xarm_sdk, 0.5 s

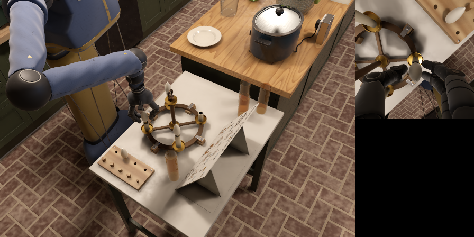R 528 -254 130, 1 0 -100, -86 -51 -1, 34, tips 0 -29 177, 15 27 178, -15 27 178. Base. Camera 1180 -1000 1255, -34 54 -77, 88 46 -7
arm.set_servo_cartesian([528.0, -254.4, 130.1, -179.4, -0.4, -59.6])
arm.set_gripper_position(190)
arm.move_thumb(0.0, -29.1, 176.6)
arm.move_index(15.2, 27.5, 178.0)
arm.move_middle(-15.2, 27.4, 178.1)
base.move(0.0, 0.0, 0.0)

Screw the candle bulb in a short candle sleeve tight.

arm.set_servo_cartesian([527.4, -252.3, 130.3, -179.9, -0.8, -3.4])
arm.set_gripper_position(191)
arm.move_thumb(0.0, -29.2, 176.6)
arm.move_index(15.2, 26.9, 177.9)
arm.move_middle(-15.2, 27.1, 178.0)
